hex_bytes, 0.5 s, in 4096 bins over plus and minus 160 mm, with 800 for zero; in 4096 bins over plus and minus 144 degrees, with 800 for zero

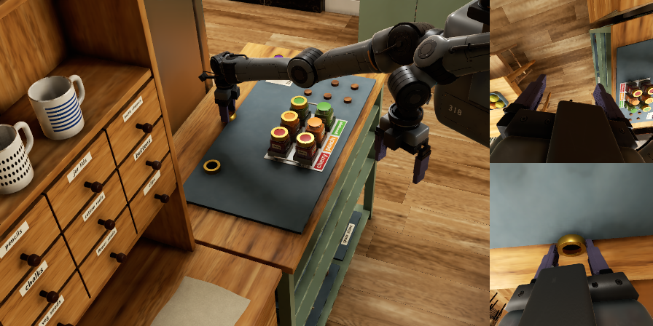R -166 1300 1694, -2 100 1, -33 0 -95, 55. L 266 929 984, 0 100 0, -65 0 76, 94. Base. Camera 1333, -6 67 74, 100 8 0

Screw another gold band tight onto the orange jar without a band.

7FE80176A8008008008AF800800800800800800000800800800
